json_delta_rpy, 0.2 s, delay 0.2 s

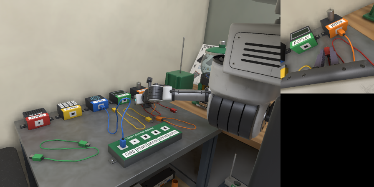R 809 -197 872, 80 -30 -52, -33 -94 2, 18. Base. Camera 75 409 1286, 72 -59 -36, -62 -78 3

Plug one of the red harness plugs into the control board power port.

{"arm": {"position": {"x": -3.4, "y": 2.5, "z": 47.5}, "rotation": {"roll": 1.3, "pitch": 3.2, "yaw": -2.8}, "grip": 0.00}}
